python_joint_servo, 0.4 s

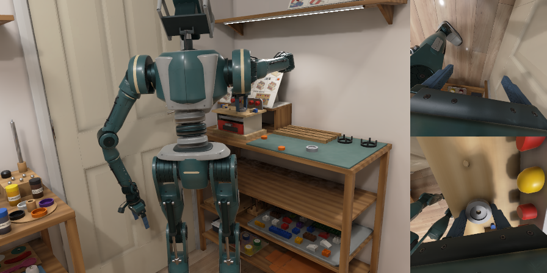R joints 93 41 -101 91 -87 80 1, 505 -205 1019, 0 1 -100, 75 -67 0, 53. L joints -10 35 -54 52 -130 10 147, 130 328 514, 14 -14 -98, 72 70 0, 110. Torso joints 491. Base. Camera -1325 -215 1387, 95 12 -28, 11 -99 -6
right.servo_j([1.625, 0.714, -1.770, 1.581, -1.526, 1.404, 0.016])
right.gripper.move(0.053)
left.servo_j([-0.168, 0.609, -0.951, 0.912, -2.265, 0.178, 2.569])
left.gripper.move(0.110)
torso.move(0.491)
base.move(0.000, 0.000, 0.000)

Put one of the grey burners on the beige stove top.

right.servo_j([1.617, 0.712, -1.773, 1.579, -1.530, 1.399, 0.016])
right.gripper.move(0.043)
left.servo_j([-0.168, 0.609, -0.950, 0.912, -2.266, 0.179, 2.570])
